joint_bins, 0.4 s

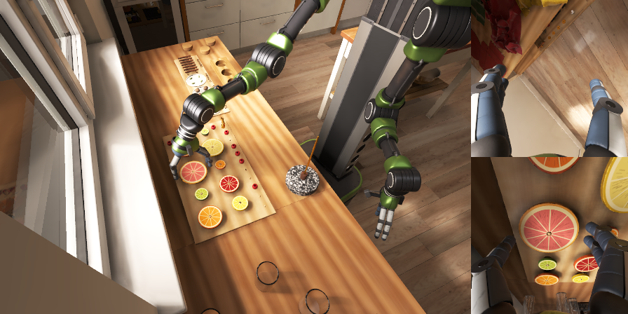R joints -15 54 41 -5 -55 -157, 802 -9 883, 1 17 -99, -100 4 0, 110, tips 0 -64 145, 12 63 147, -12 63 147. L joints 48 -14 115 -10 -111 -15, 289 477 717, 31 34 -89, -76 -47 -45, 126, tips 0 75 145, 12 -74 147, -12 -74 147. Torso joints 555. Base. Camera 956 525 1640, -33 -52 -79, -84 54 0

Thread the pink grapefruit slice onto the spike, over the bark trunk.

128 128 124 128 131 128 194 128 134 128 128 122 128 128 122 128 128 128 128 128 128 128 255 128 128 128 128 128 128 128 128 128 128 128 128 128
